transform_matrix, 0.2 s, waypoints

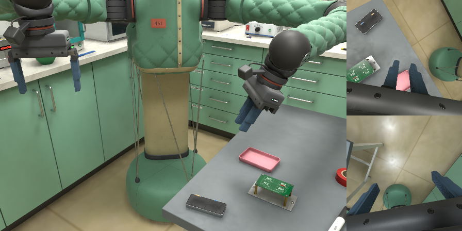R 853 -331 268, 0 0 -100, 0 -100 0, 110. L 862 126 150, -9 -40 -91, -99 -5 12, 22. Camera 1519 -115 518, -89 9 -45, 10 99 -1
right matrix: 1.000 0.000 -0.003 0.853 0.000 -1.000 -0.001 -0.331 -0.003 0.001 -1.000 0.268; gripper: 0.110
left matrix: 0.096 -0.991 -0.088 0.862 -0.917 -0.053 -0.396 0.126 0.388 0.119 -0.914 0.150; gripper: 0.022

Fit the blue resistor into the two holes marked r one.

right matrix: 1.000 0.000 -0.002 0.853 0.000 -1.000 -0.001 -0.330 -0.002 0.001 -1.000 0.268
left matrix: -0.067 -0.989 -0.130 0.883 -0.900 0.116 -0.420 0.103 0.431 0.088 -0.898 0.131
